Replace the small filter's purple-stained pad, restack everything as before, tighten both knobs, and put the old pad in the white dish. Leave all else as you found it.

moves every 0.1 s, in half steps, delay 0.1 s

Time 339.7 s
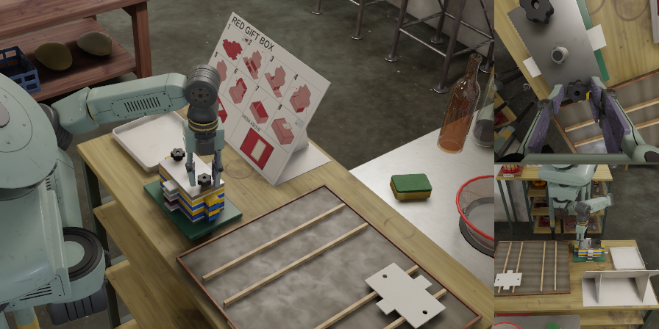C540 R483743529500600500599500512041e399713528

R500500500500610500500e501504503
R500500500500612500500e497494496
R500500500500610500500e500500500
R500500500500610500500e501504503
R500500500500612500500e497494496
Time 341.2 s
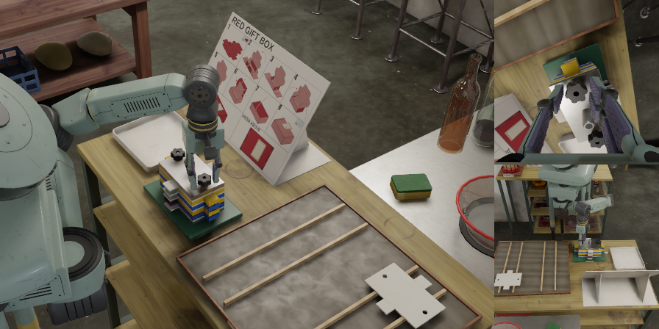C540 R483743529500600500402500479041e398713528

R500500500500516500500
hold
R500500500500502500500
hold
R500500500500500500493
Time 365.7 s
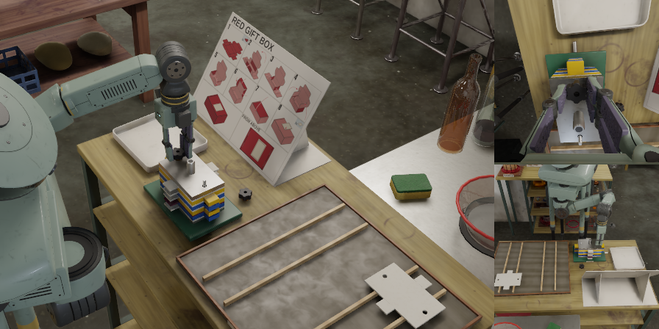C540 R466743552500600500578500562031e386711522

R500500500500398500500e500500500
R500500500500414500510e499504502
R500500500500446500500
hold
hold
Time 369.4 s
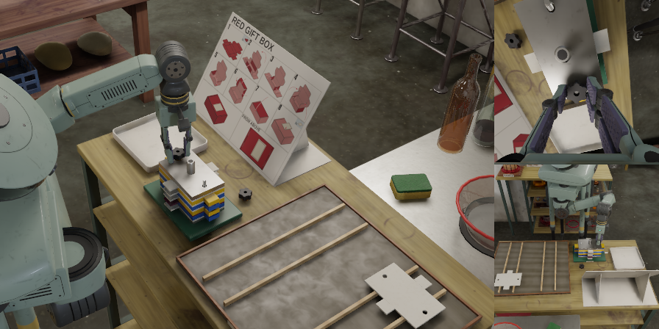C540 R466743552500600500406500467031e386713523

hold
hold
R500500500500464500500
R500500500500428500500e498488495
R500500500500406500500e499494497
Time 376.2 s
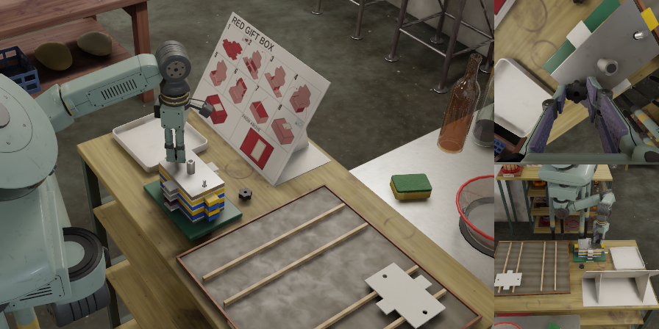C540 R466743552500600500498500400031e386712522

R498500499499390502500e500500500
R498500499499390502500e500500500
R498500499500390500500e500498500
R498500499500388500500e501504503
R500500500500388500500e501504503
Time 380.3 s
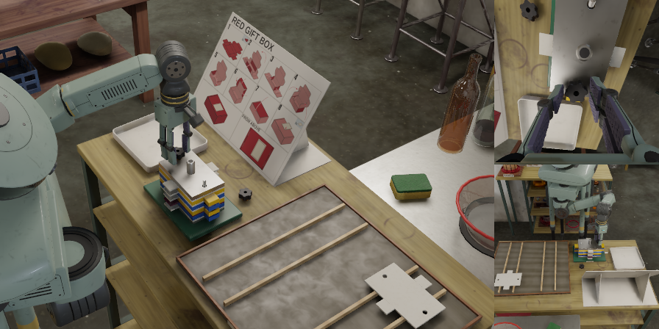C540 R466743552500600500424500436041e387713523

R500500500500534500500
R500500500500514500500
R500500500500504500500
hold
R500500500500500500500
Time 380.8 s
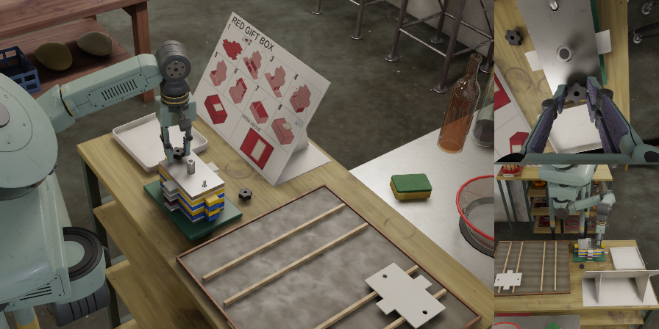C540 R466743552500600500407500463031e386713523

R500500500500500500493
R500500500500500500504
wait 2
R500500500500466500500
R500500500500430500500e498490495
R500500500500408500500e499496497
R500500500500396500500e501496498
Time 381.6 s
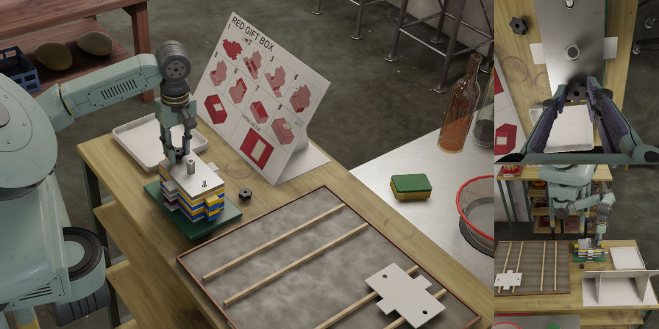C540 R466743552500600500419500441031e386711522

R500500500500390500500e502502501
R500500500500390500500e501504503
R500500500500388500500e500500500
R500500500500388500500e500498500
R500500500500388500500e500500500
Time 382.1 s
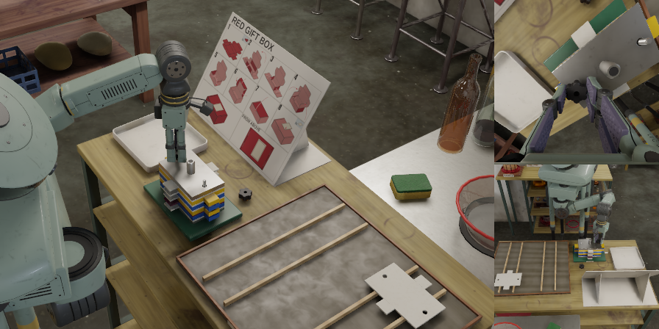C540 R466743552500600500508500400031e386711522

R500500500500388500500e500500500
R500500500500390500500e500500500
R500500500500390500500e501504503
R500500500500388500500e499504502
R500500500500390500500e500500500
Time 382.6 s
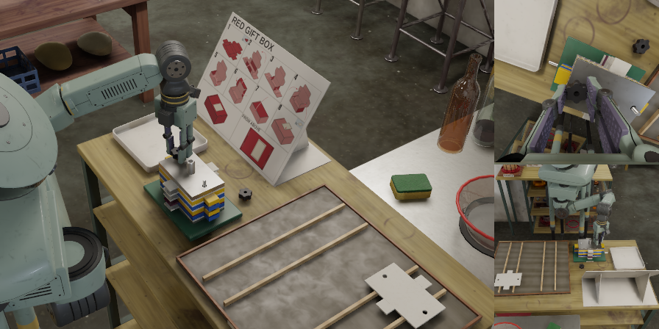C540 R466743552500600500590500457031e386712522

R500500500500390500500e499496497
R500500500500390500500e499496497
R500500500500388500500e500502500
R500500500500388500500e500500500
R500500500500388500500e498500499
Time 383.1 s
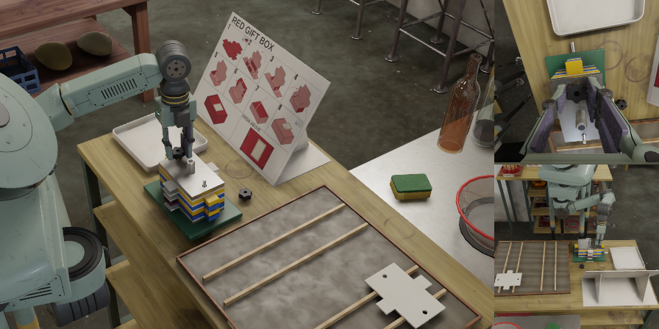C540 R466743552500600500583500556031e386711522

R500500500500392500500e498500499
R500500500500414500500e499504502
R500500500500436500510e499504502
R500500500500464500500
hold
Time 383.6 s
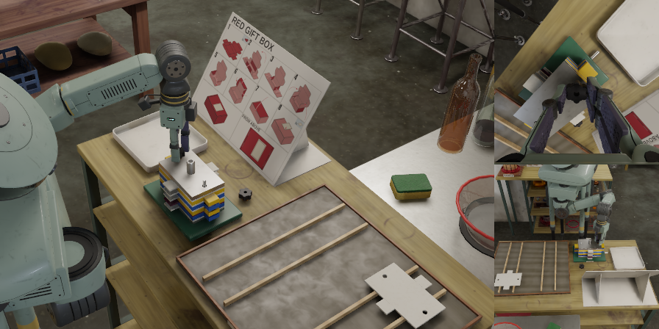C540 R466743552500600500511500599031e386712522

hold
hold
hold
R500500500500532500500e500500500
R500500500500566500500e500498500
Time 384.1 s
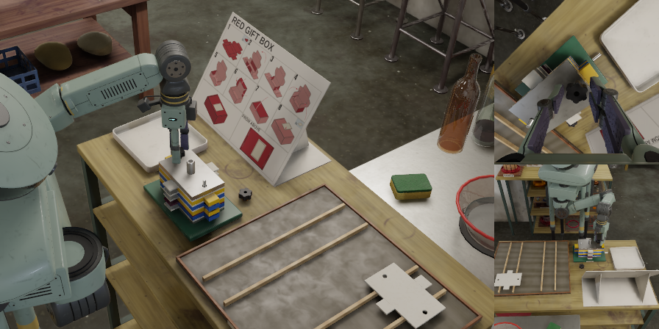C540 R466743552500600500508500600041e386711522

R500500500500590500500
R500500500500606500500e502512505
R500500500500608500500e501506503
R500498500500610500500e499494497
R500500500500610500500e502500501
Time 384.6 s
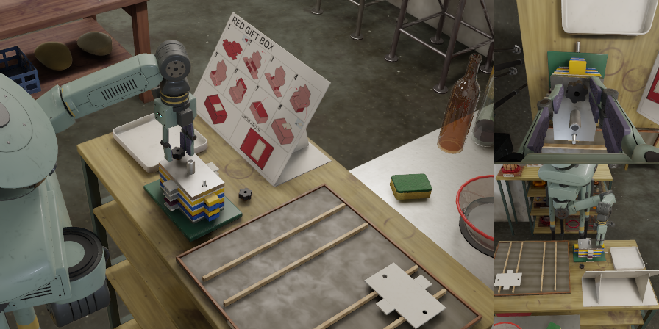C540 R466742552500600500584500555041e387713523

R500500500500612500500e500500500
R500500500500612500500e500500500
R500500500500610500500e499496497
R500500500500612500500e499506502
R500500500500612500500e500500500
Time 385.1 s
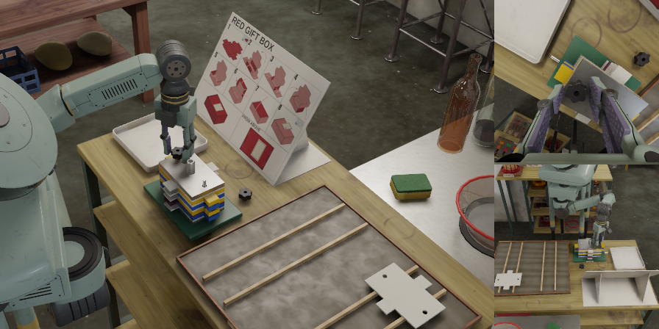C540 R466743552500600500590500456041e387713523

R500500500500612500500e497494496
R500500500500610500500e498500499
R500500500500612500500e500502500
R500500500500610500500e499504502
R500498500500614500500e497494496
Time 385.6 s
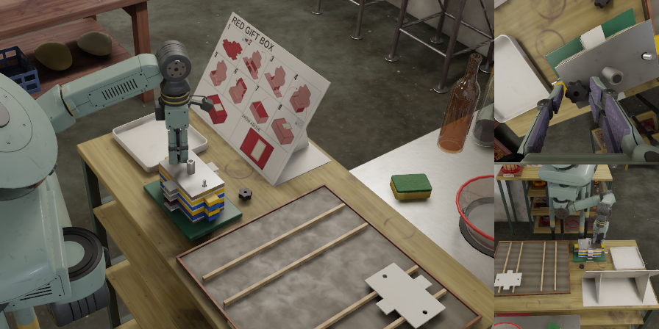C540 R466743552500600500507500400041e387713523

R500500500500612500500e500500500
R500500500500608500500e498502499
R500500500500604500500e500510504
R500500500500584500500e501506503
R500500500498558499484e498490495
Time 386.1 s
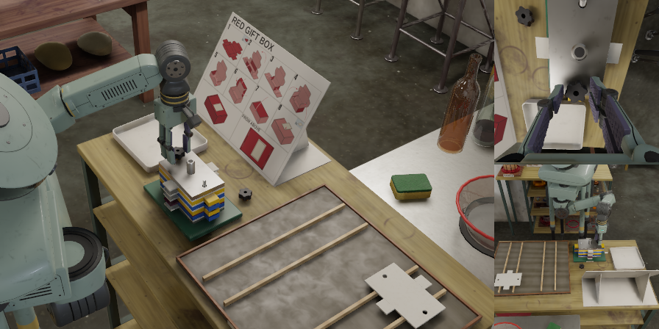C540 R466742552500600501419500441041e387713523

R500500500500532500500
R500500500500514500500
R500500500500506500500
hold
hold
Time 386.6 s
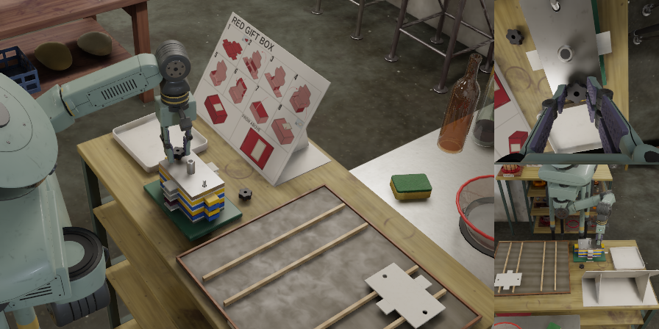C540 R466742552500600500408500461031e387713523

R500500500500500500493
R500500500500500500504
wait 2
R499500502500462500500
R499500502500424500500e500492496
R500500500500404500500e500500500
R500500500500396500500e500498500
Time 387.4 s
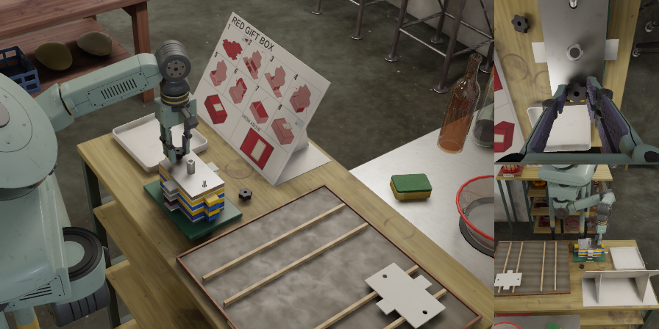C540 R466742552500600500422500437031e386712522

R500500500500390500500e500498500
R498498499500390500500e502500501
R498498499500386500500e500500500
R498498499500388500500e501498498
R498498499500392500500e502502501
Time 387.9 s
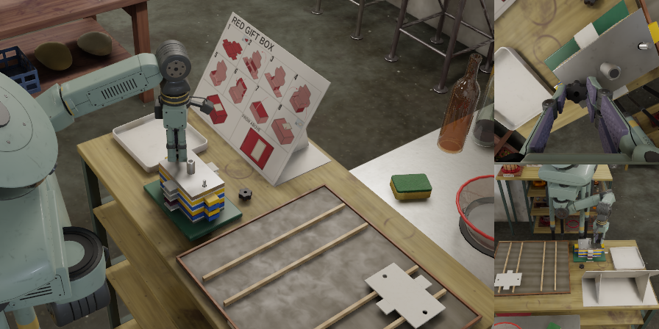C540 R466742552500600500514500401031e386712522

R498498499500388500500e502500501
R498498499498390499500e500498500
R498498499498390499500e501494498
R498498499500390500500e502500501
R498498499500390500500e501504503
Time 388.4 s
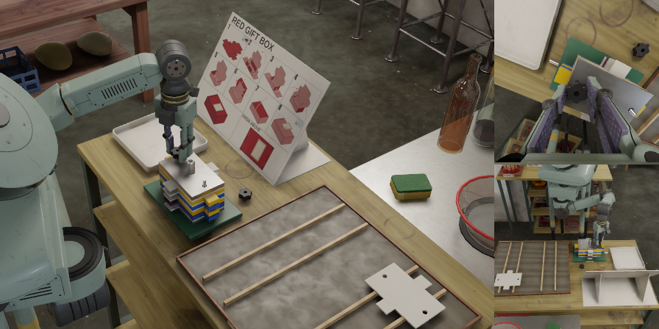C540 R466742552500600500592500462031e386711522

R498496499498390499500e500500500
R498496499500390500500e501496498
R500496500500390500500e500500500
R500496500500394500500e500500500
R500496500500408500500e500500500
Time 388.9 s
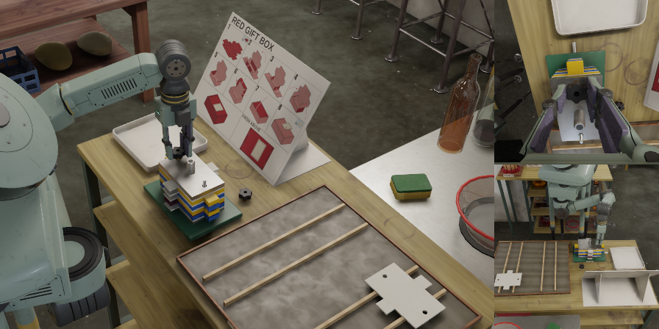C540 R466742552500600500580500561031e387712522

R500496500500430500500
R501498498500458500500
hold
hold
hold
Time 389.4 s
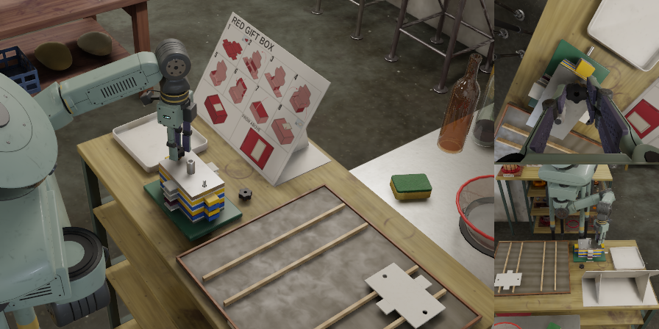C540 R466742552500600500537500593031e386710521

R500486500e506514510
R501472503e514510512
R516468512500502500500e528496512
R535472524500506500500e549496522
R561484544500512500500e576498531
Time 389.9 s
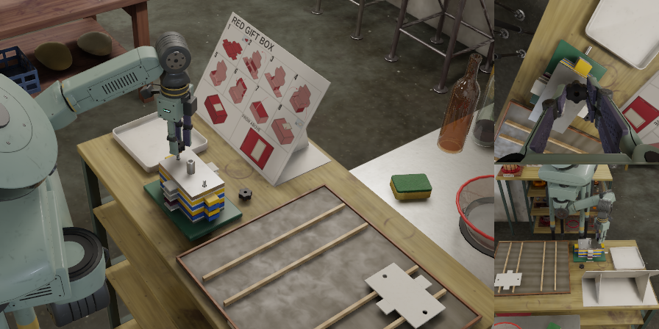C540 R467737553500600500538500593031e389711523

R580500560500516500500e593500533
R589516564502518501500e597496526
R583534559503518499500e584504519
R554568540503518499500
R522600518503516499500
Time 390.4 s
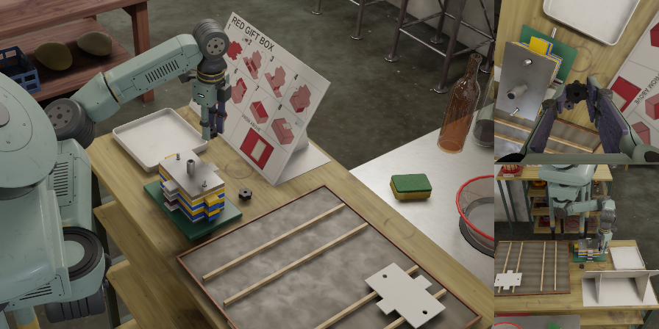C540 R487738567500600499551501586031e413711531

R504610504501514498500
R500602500501512498500
R498578499501510498500
R498552499
R500532500500502500500
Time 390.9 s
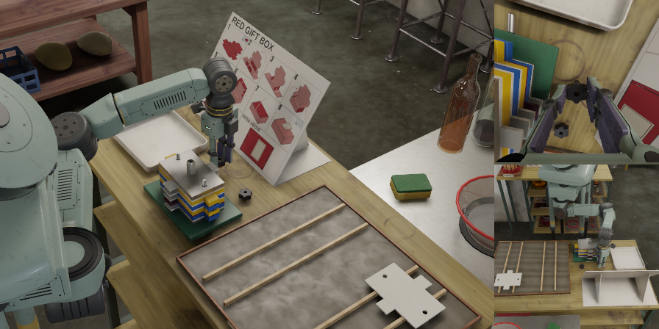C540 R490764570500600500561500579031e410724534

R500520500500500500512
R500512500
hold
hold
hold
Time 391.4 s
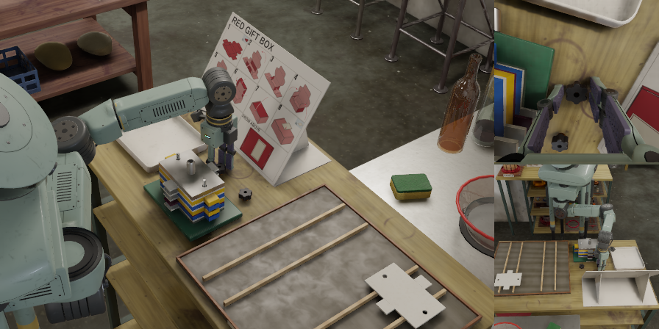C540 R490770570500600500562500579043e409726535

hold
R500484500
R500466500
R500438500
R500412500
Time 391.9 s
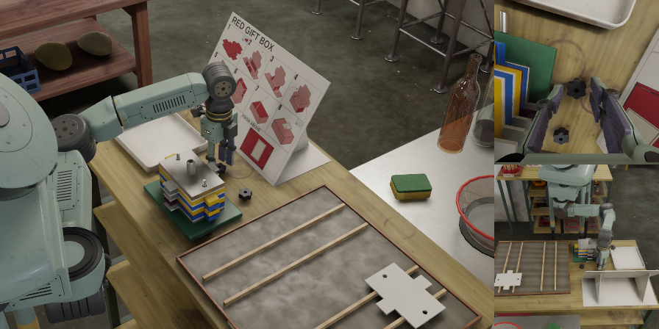C540 R490765570500600500562500579043e409725535

R501394498
R497394496499502502540
R488402479499506502540e510458485
R476424454500512500540
R461462429500520500540
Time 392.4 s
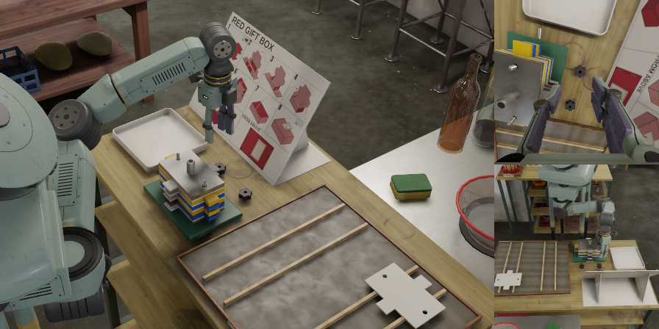C540 R489738566500600500564500577052e414712531

R451496409500524500540
R450510404500526500539
R454510413497524501500e434504481
R466508438497516501500e457498483
R479506461497510501500e474500489
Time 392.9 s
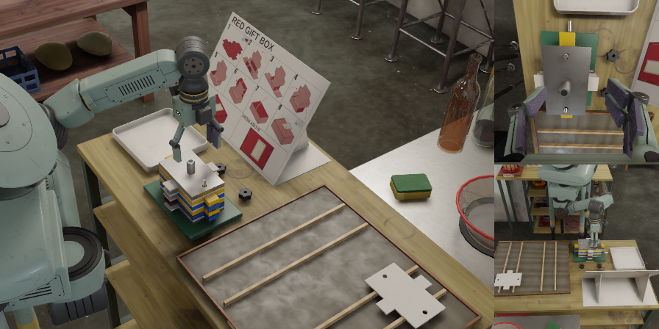C540 R477736544500600501579499561095e396711526

R491504482
R498502495
hold
hold
R500514500
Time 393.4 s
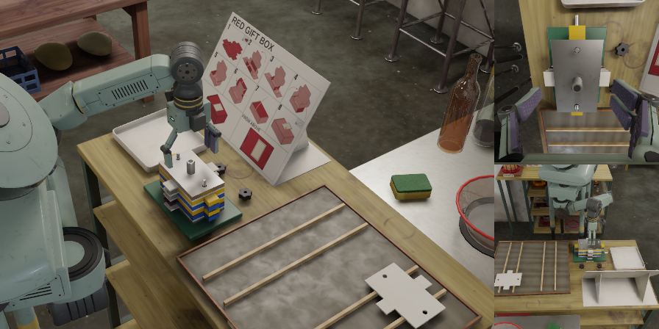C540 R475736540500600500581500559103e393711525

R500530500
R499546502
R499552502
R500546500
R500528500
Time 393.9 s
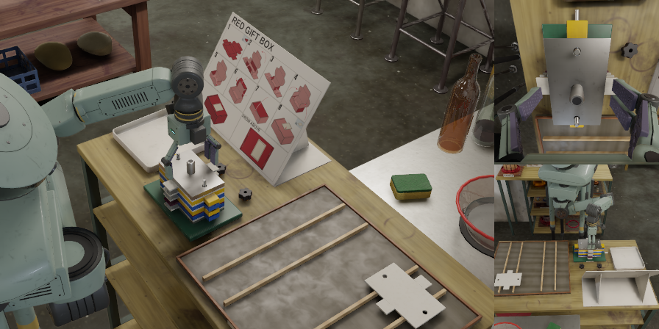C540 R475747540500600500581500559103e391715526

R500514500
R500504500
hold
R500498500500500500467
hold
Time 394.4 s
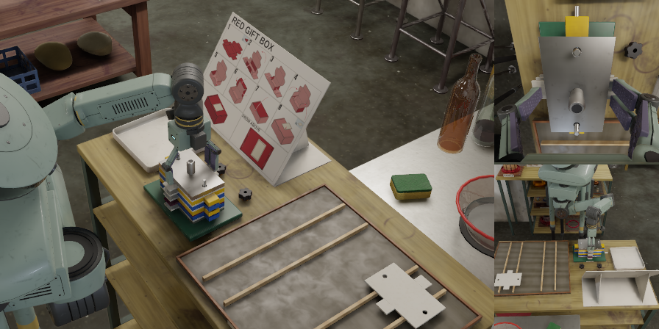C540 R475749540500600500581500559103e390717526

hold
hold
hold
hold
hold
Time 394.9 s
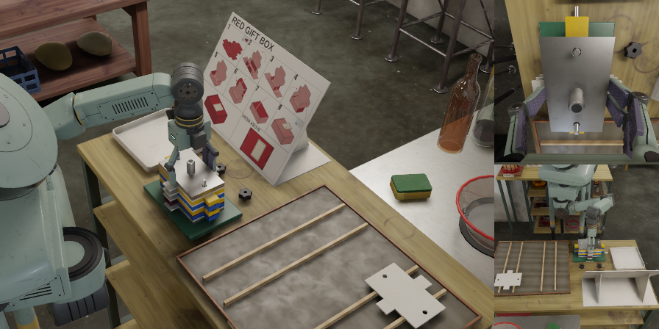C540 R475749540500600500581500559090e390717526

hold
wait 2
R500494500
R500484500
R500468500
R500456500
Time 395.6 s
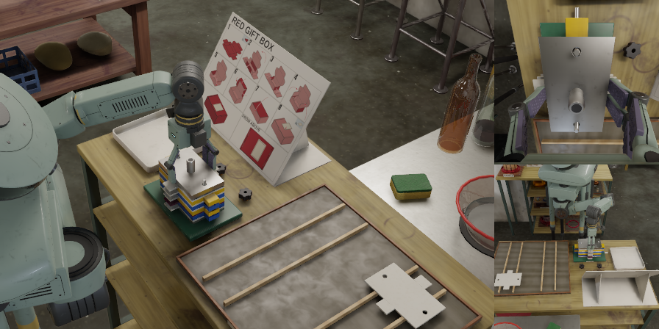C540 R475747540500600500581500559090e390716526

R500458500
R500468500
R501484498
hold
hold
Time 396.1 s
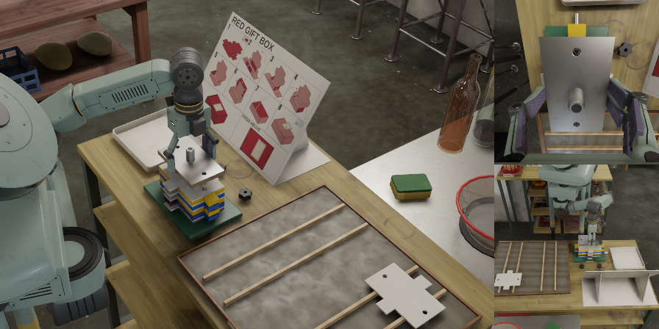C540 R475740540500600500581500559090e392712525

hold
R512492495
R529488487
R556490477e552494517
R581496467e575500524
R598500459e590496522
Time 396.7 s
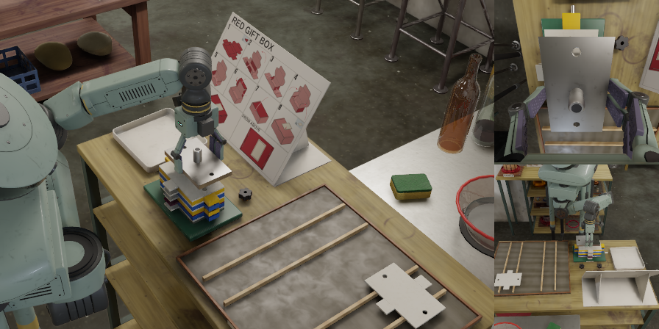C540 R481739538500600500581500559090e398710527

R600498456e596496518
R597496457e593494510
R598498459
R598498459
R601496458
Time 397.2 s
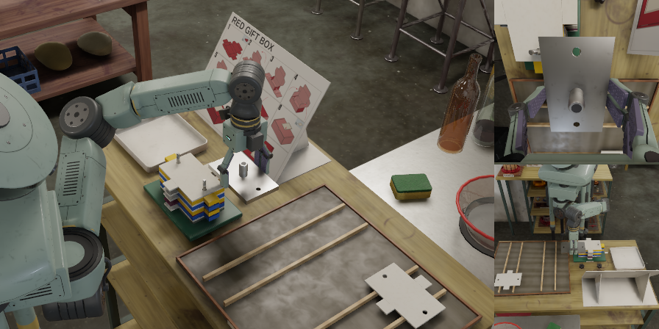C540 R508739526499600499581501559090e424709530

R601498458
R599500458
R596506458
R590516462
R568540471
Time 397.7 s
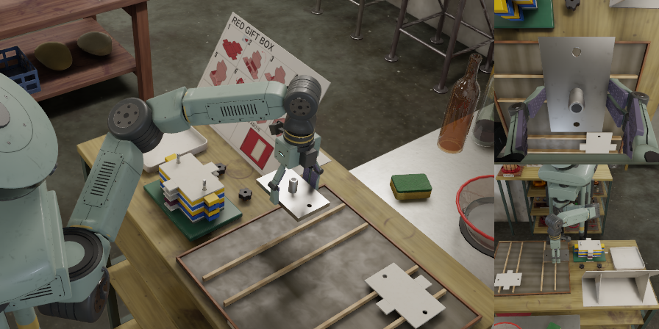C540 R536740515499600499581501559090e450706525

R545566482
R521580493
R504580500e498544521
R497568501
R497550501
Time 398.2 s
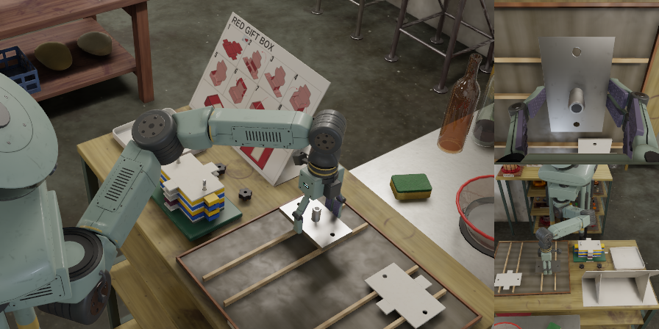C540 R547758510500600500581500559090e459714526

R498532499
R498522499500500500513
R499510502
hold
hold
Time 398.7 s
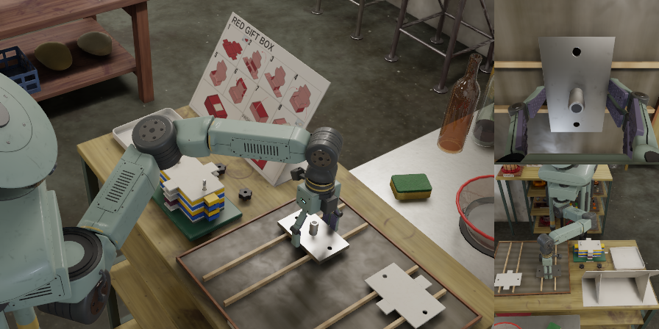C540 R546767510500600500581500559090e459718528

hold
hold
hold
hold
hold
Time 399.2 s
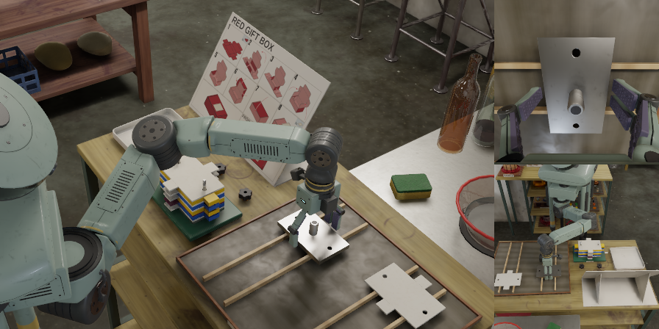C540 R546767510500600500581500559103e459719528

hold
R500484500
R500464500
R500432500
R498404499
R487392505
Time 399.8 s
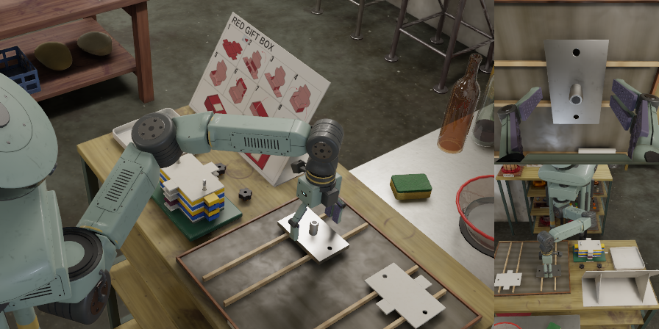C540 R546759511500600500581500559103e459715526

R471402514
R438438532
R405480547
R389498557e394508534
R388502556
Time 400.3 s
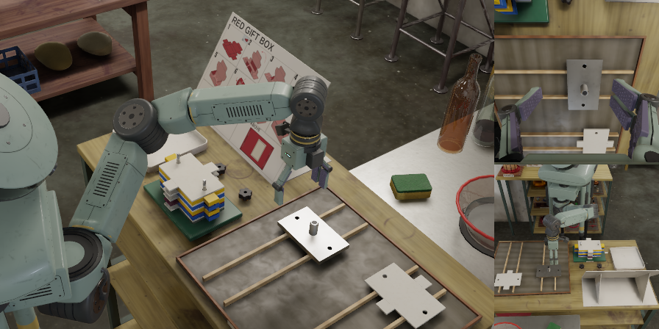C540 R534739517501600500581500559103e448706526

R388504554
R386504555
R388504554
R388504554
R388504556
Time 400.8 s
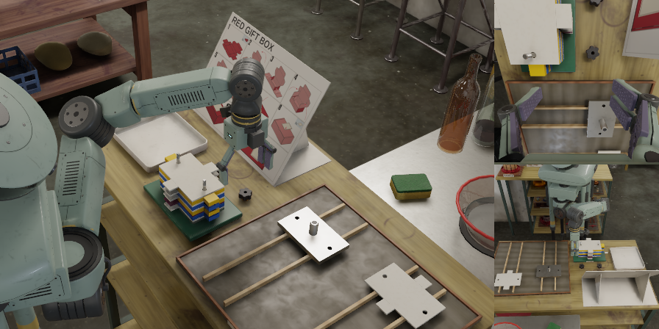C540 R503739531501600500581499559103e418709530

R391502553e403502479
R394504552e409500473
R403502548e425508476
R430502537
R458500522
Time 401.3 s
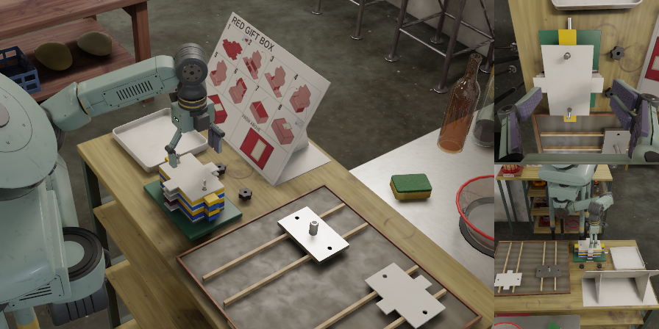C540 R474740546501600500581500559103e393712525

R480500508
R495500502
hold
hold
R502514501
R502532501e490496493
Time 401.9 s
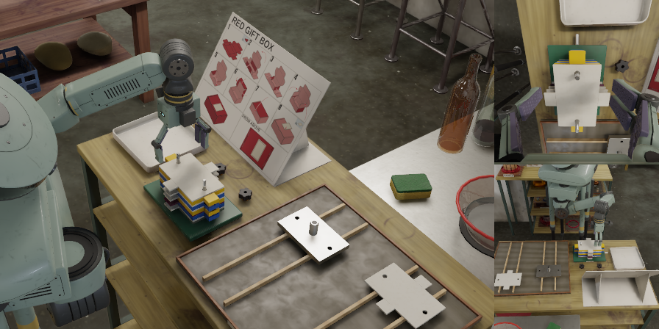C540 R468740548500600500581500559103e389713524

R500552500e484492488
R500566500
R500570500
R499564502
R500544500
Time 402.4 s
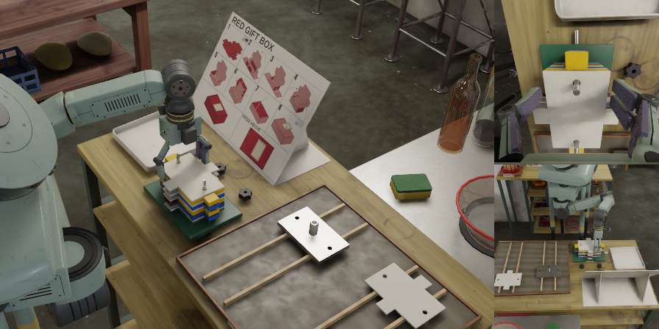C540 R469754549500600500581500559103e385716523

R500528500
hold
hold
R500500500502500501467
hold
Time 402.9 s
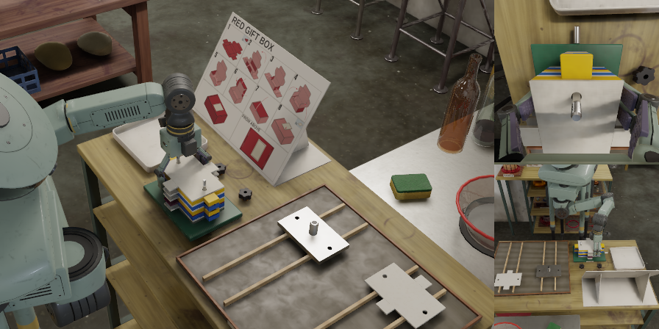C540 R469761549500600500581500559103e384719524

R500500500500500500500
hold
hold
hold
hold
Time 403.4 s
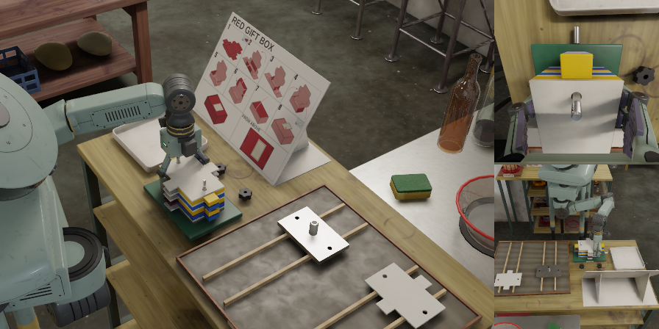C540 R469761549500600500581500559090e384719524

hold
hold
hold
R500488500
R500476500
R501454498
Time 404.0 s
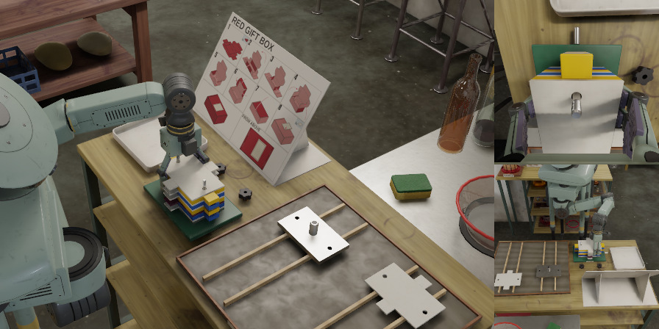C540 R469760549499600500581500559089e384718524

R501436498
R500428500
R500432500
R500446500e513492504
R500460500e512502508
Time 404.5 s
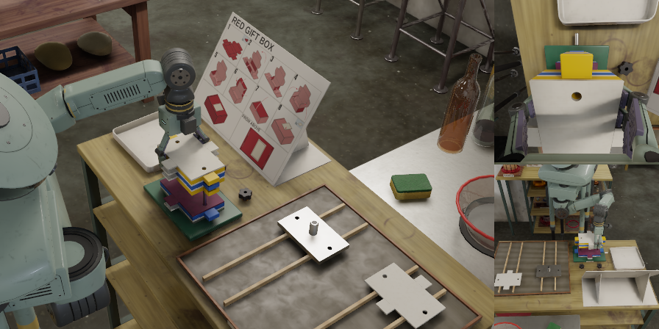C540 R469744549500600500581500559089e387711522

R500480500
hold
R500498500
hold
R501498498
R508494488
